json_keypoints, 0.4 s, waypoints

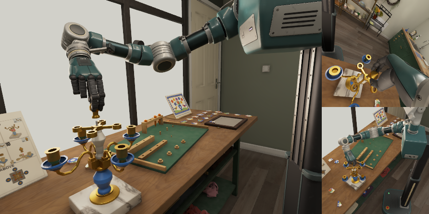R 524 106 317, 1 0 -100, -69 72 -1, 22, tips 14 27 124, 24 63 126, 6 65 125, -10 43 56, -22 42 51. Base. Camera 248 553 399, 19 -96 -19, -98 -18 -4
{"arm": {"points": [522.7, 106.2, 436.5, 538.3, 90.8, 316.6, 508.9, 121.5, 316.4], "thumb": [14.2, 26.8, 123.9], "index": [24.3, 63.3, 125.6], "middle": [6.1, 65.2, 125.4], "ring": [-9.9, 42.8, 56.2], "little": [-21.9, 41.9, 50.7]}, "base": [0.0, 0.0, 0.000]}

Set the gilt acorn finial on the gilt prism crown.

{"arm": {"points": [525.0, 104.2, 426.5, 533.1, 96.9, 306.2, 514.1, 116.6, 306.9], "thumb": [16.8, 43.7, 119.0], "index": [22.6, 54.3, 122.7], "middle": [5.9, 57.1, 122.4], "ring": [-10.0, 43.1, 56.1], "little": [-21.6, 41.9, 50.6]}}
